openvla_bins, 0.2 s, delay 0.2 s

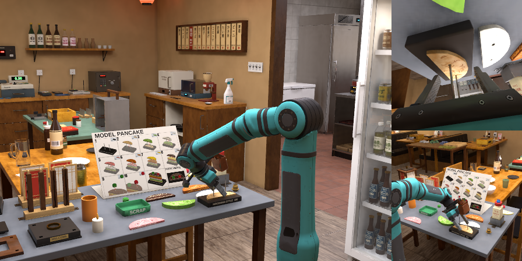R 95 255 1832, 55 69 47, -51 -17 84, 76. Base. Camera 645, 1 -98 -19

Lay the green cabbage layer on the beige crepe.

95 125 113 127 136 132 175 128 128 128
